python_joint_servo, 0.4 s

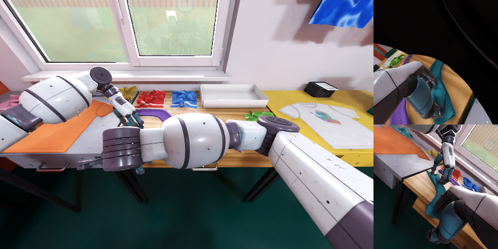R joints 107 13 -84 126 38 -105 90, 539 180 782, -1 0 -100, 98 20 -1, 60, tips 22 18 154, 30 98 155, 6 98 154. L joints 104 51 -63 83 112 -94 -86, 741 292 782, 0 -1 -100, 46 89 0, 60, tips 21 -18 153, 30 -98 154, 6 -99 154. Torso joints 268. Base. Head 0 42. Camera 264 0 1223, 74 0 -67, 0 -100 0
right.servo_j([1.866, 0.224, -1.461, 2.196, 0.655, -1.832, 1.568])
right.gripper.move(0.060)
right.move_thumb(0.022, 0.018, 0.154)
right.move_index(0.030, 0.098, 0.155)
right.move_middle(0.006, 0.098, 0.154)
left.servo_j([1.814, 0.888, -1.108, 1.452, 1.959, -1.649, -1.496])
left.gripper.move(0.060)
left.move_thumb(0.021, -0.018, 0.153)
left.move_index(0.030, -0.098, 0.154)
left.move_middle(0.006, -0.099, 0.154)
torso.move(0.268)
base.move(0.000, 0.000, 0.000)
head.move(0.001, 0.732)

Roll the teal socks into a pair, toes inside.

right.servo_j([1.853, 0.231, -1.475, 2.199, 0.640, -1.817, 1.561])
right.move_middle(0.005, 0.098, 0.155)
left.servo_j([1.813, 0.887, -1.110, 1.450, 1.956, -1.648, -1.498])
left.move_thumb(0.020, -0.018, 0.152)
left.move_middle(0.006, -0.098, 0.154)
